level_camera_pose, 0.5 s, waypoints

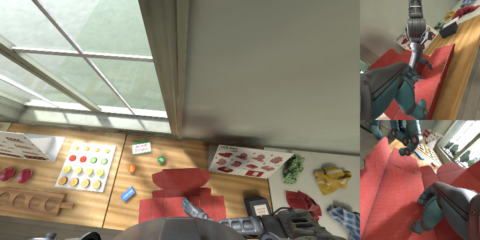R 66 945 -245, 2 100 5, -88 -1 47, 54, tips 15 9 125, 22 77 126, 4 80 125, -12 81 122. L -32 869 -361, 4 98 19, -59 18 -79, 33, tips 15 -14 110, 15 -80 111, 6 -43 74, -10 -41 66. Base. Head 0 69. Camera 963, 0 93 36, 100 0 0
R517736189502600505412499547054t500500500i500500500m500500500r500500500 L492717160504598519441518421033t500500500i500500500m500500500r500500500 B500500500 E500500

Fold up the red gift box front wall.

R517738199503600506413500549025t501526496i499489498m500493498 L491717170505598519439518423032
